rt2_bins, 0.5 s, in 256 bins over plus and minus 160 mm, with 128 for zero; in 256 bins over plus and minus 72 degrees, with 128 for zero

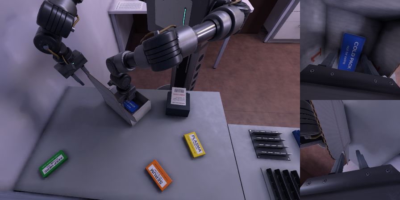R 625 -84 231, -15 10 -98, 99 7 -14, 36. L 510 29 20, 0 0 -100, -100 -4 0, 72. Base. Camera 721 458 701, -38 -43 -82, -70 71 -5

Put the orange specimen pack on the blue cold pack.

0 124 122 128 129 127 126 171 126 151 199 128 128 128 89 128 128 128
